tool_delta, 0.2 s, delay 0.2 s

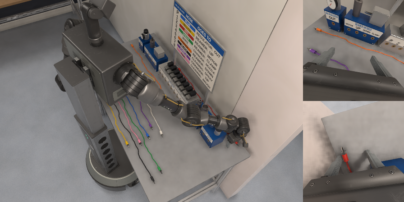R 515 1421 680, 1 100 -4, -89 -1 -46, 74. L -171 1318 1303, 65 58 49, 60 0 -80, 110. Base. Camera 1437, 0 82 58, 100 0 0

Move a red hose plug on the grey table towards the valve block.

R499499505500500500460 L500500500
